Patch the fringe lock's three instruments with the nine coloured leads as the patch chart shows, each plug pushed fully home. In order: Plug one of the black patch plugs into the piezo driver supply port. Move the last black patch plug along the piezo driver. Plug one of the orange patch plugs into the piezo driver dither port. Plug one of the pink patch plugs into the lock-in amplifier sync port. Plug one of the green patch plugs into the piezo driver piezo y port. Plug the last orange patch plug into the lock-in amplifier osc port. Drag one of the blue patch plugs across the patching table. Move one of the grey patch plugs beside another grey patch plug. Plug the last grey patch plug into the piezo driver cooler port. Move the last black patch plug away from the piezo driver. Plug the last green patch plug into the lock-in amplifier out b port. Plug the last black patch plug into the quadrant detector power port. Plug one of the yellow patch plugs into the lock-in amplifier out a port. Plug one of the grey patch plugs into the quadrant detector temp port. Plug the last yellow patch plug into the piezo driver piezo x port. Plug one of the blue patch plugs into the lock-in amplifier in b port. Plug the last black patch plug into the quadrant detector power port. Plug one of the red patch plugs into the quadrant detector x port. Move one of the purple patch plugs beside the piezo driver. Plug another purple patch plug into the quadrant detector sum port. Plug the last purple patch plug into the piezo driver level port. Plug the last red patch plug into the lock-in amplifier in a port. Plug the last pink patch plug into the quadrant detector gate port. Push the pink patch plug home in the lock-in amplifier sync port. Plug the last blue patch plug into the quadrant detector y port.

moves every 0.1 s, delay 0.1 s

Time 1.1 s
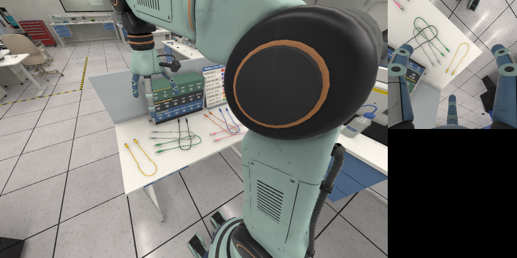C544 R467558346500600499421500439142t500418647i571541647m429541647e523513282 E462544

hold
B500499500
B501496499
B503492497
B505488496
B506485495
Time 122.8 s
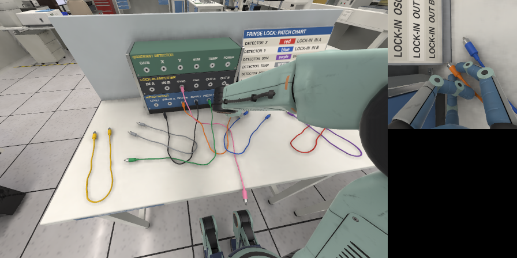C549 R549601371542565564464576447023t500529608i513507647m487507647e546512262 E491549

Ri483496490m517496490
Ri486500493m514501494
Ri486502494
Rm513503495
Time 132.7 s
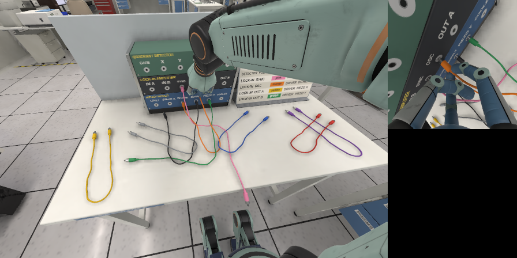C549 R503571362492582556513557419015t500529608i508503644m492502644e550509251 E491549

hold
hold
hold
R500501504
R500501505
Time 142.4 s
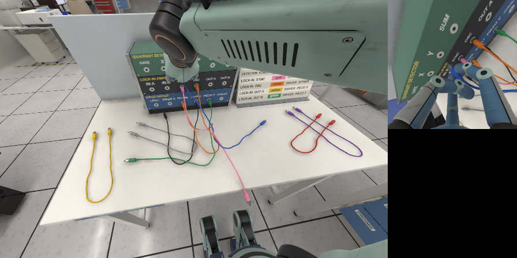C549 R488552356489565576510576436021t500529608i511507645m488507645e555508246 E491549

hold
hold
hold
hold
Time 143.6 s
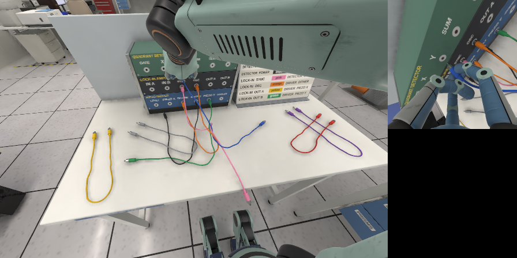C549 R488551360492565575506576435021t500529608i511507645m489507645e552508249 E491549

R499498508
R499500505
R500500504
R499500504
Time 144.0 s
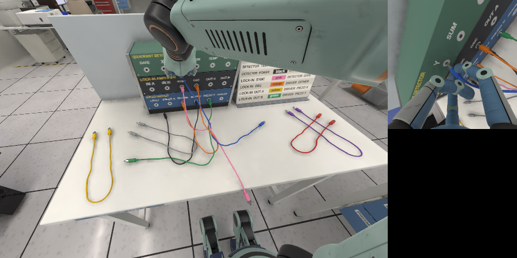C549 R488551363493565576505576435021t500529608i511507645m489507645e550509251 E491549

R499500504
R499501505
R499501504
hold
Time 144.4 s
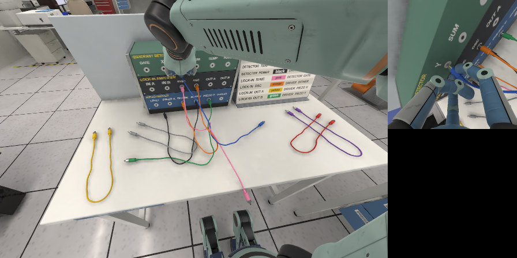C549 R487551364493565576505576435022t500529608i511508645m489509645e550509251 E491549

hold
Ri492494499m507493499
Ri485490490m515489490
hold
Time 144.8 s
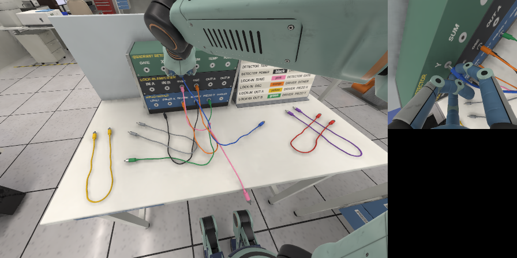C549 R487551364493565576505576435021t500529608i512506647m489507646e550509252 E491549

hold
Ri487498493m512494492
Rm511495494
Ri487498494
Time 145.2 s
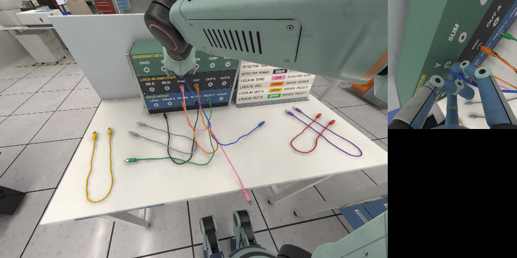C549 R487551364493565575505576435018t500529608i511501644m491504643e550509252 E491549

hold
hold
Ri508505499m492504499
hold
Rm492504499
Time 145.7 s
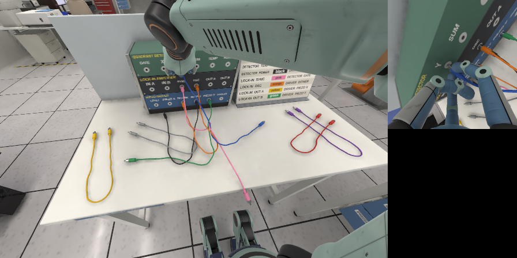C549 R487551364493565576505576435023t500529608i515503643m488506642e549509251 E491549

Ri506505501m493504501
Ri500503503m498502503
Ri497502503m502500503
Ri496501503
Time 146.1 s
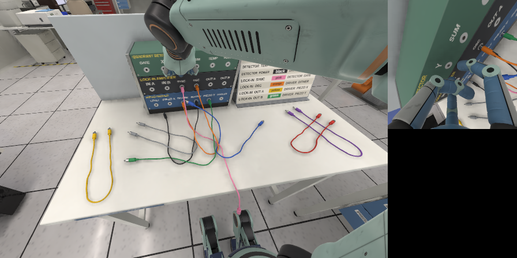C549 R487551364493565576505576435031t500529608i518508645m482510645e549509252 E491549

Rm503499502
hold
hold
hold
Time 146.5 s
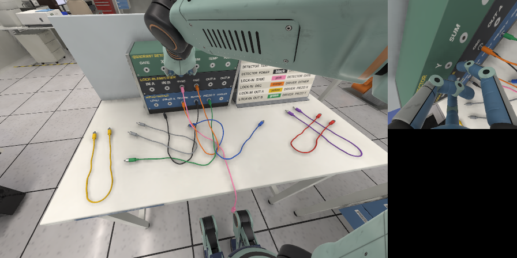C549 R487551364493565576505576435027t500529608i516508647m485509647e549509252 E491549

hold
hold
hold
hold
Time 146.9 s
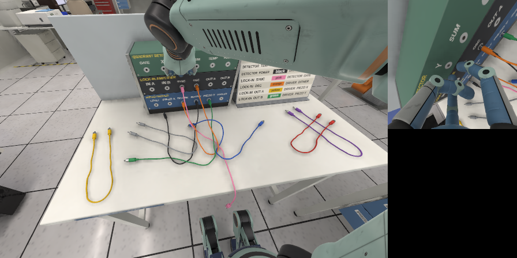C549 R487551364493565576505576435027t500529608i516508647m485509647e549509252 E491549

R502499493486497497500
R503498487474494496500
R501498489479494498500
hold
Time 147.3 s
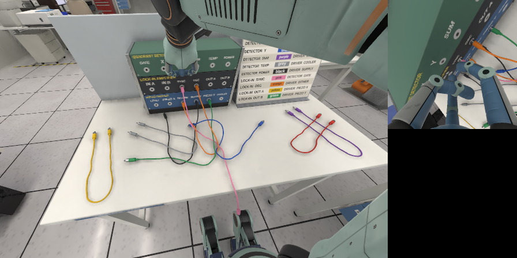C549 R488551360492582557512558419027t500529608i515508647m485509647e546510255 E491549

hold
hold
hold
hold
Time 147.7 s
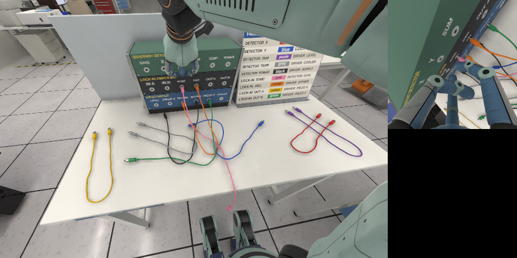C549 R488551360491582556512557419027t500529608i515508647m485509647e546510256 E491549

hold
hold
hold
hold
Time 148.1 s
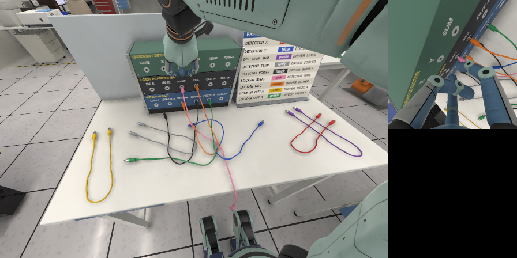C549 R488551360491582556512557419027t500529608i515508647m485509647e546510256 E491549

hold
hold
hold
hold
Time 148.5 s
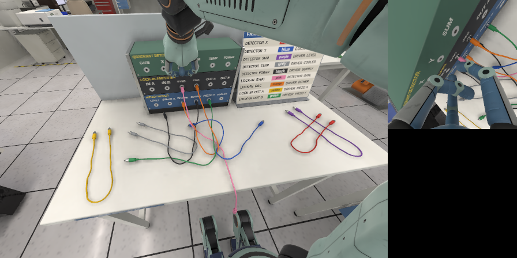C549 R488551360491582556512557419027t500529608i515508647m485509647e546510256 E491549

hold
hold
hold
hold
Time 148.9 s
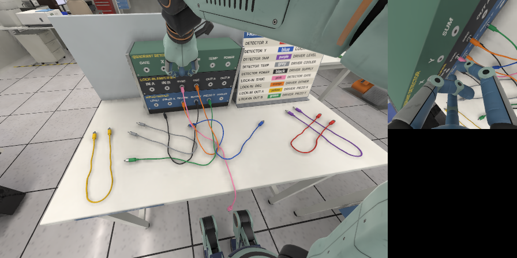C549 R488551360491582556512557419027t500529608i515508647m485509647e546510256 E491549

hold
hold
hold
hold
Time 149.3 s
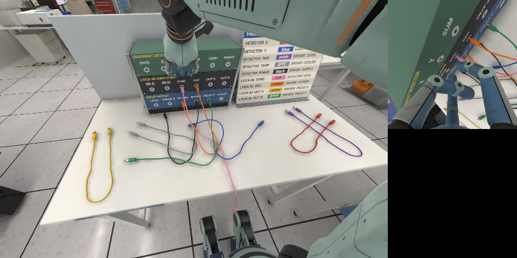C549 R488551360491582556512557419027t500529608i515508647m485509647e546510256 E491549

hold
hold
hold
hold
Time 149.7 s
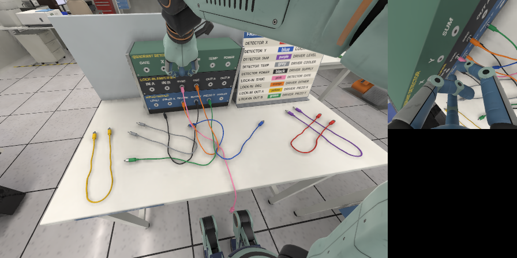C549 R488551360491582556512557419027t500529608i515508647m485509647e546510256 E491549

hold
hold
hold
hold
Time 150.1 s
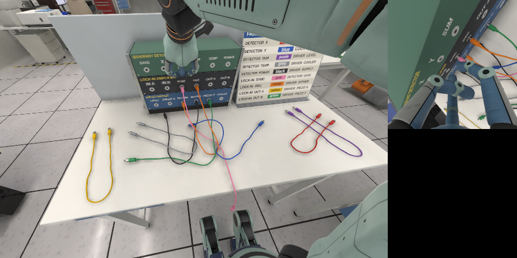C549 R488551360491582556512557419027t500529608i515508647m485509647e546510256 E491549

hold
hold
hold
hold
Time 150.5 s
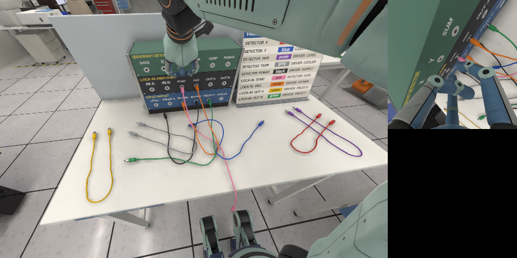C549 R488551360491582556512557419027t500529608i515508647m485509647e546510256 E491549

hold
hold
hold
hold
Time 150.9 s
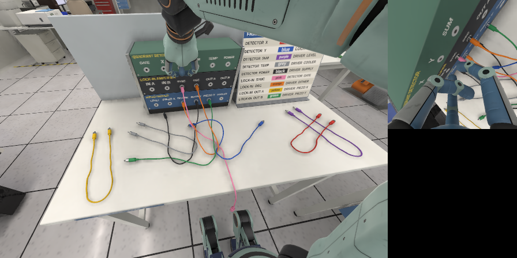C549 R488551360491582556512557419027t500529608i515508647m485509647e546510256 E491549

R501490493
R502480485
R505474473
R508478465
